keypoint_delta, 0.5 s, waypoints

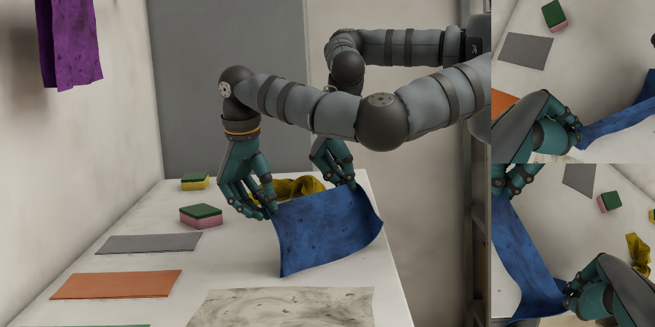R 166 293 1198, 40 91 -10, -76 39 52, 0, tips 15 38 125, 22 50 126, 4 49 125, -13 47 122, -27 49 109. L 18 294 1078, 43 86 -27, 55 -48 -68, 0, tips 16 -41 124, 22 -54 127, 4 -51 125, -13 -47 121, -28 -49 109. Camera 401, -2 19 98, 100 8 0

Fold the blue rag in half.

R515494517472501460476501465t501516495i498489495m501496498r500500500l500500500 L504493499498500496493503503t500487495i499512496m500504497l500499500
